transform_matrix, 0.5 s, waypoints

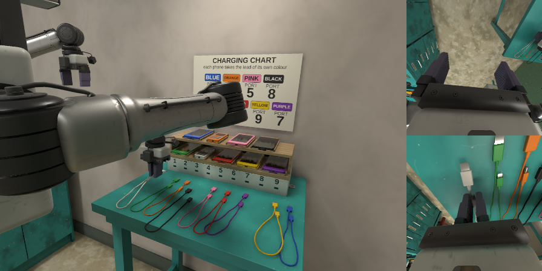R 473 9 49, -1 0 -100, 12 -99 0, 11. L 400 366 358, 0 1 -100, 16 -99 -1, 94. Base. Camera -54 -552 383, 80 54 -24, 56 -82 3
right matrix: 0.992 0.123 -0.009 0.473 0.123 -0.992 -0.001 0.009 -0.010 0.000 -1.000 0.049; gripper: 0.011
left matrix: 0.987 0.159 -0.001 0.400 0.159 -0.987 0.005 0.366 0.000 -0.005 -1.000 0.358; gripper: 0.094
base: 0.000 0.000 0.000

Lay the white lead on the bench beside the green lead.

right matrix: 0.992 0.123 -0.004 0.483 0.123 -0.992 0.000 0.008 -0.004 -0.001 -1.000 0.015; gripper: 0.010
